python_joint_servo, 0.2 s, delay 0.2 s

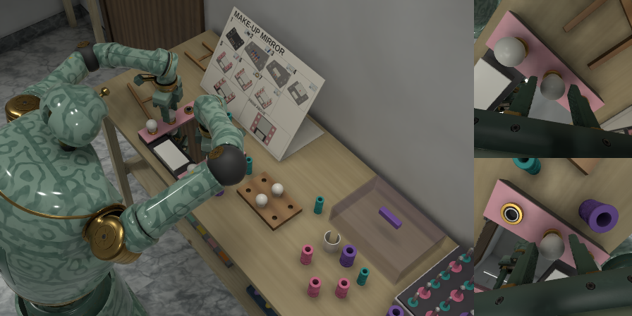R joints 140 17 -122 100 140 -78 132, 530 -71 74, 0 0 -100, -66 -75 0, 46. L joints 98 35 -68 107 137 -137 -118, 528 152 75, 0 0 -100, 85 52 0, 46. Torso joints 147. Base. Camera -61 -946 1438, 38 48 -79, 79 -61 0
right.servo_j([2.437, 0.301, -2.127, 1.740, 2.446, -1.370, 2.298])
right.gripper.move(0.046)
left.servo_j([1.704, 0.614, -1.192, 1.864, 2.392, -2.385, -2.057])
left.gripper.move(0.046)
torso.move(0.147)
base.move(0.000, 0.000, 0.000)

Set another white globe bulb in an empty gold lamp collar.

right.servo_j([2.533, 0.449, -2.136, 1.859, 2.487, -1.431, 2.281])
left.servo_j([1.906, 0.481, -1.321, 1.758, 2.463, -2.289, -1.699])
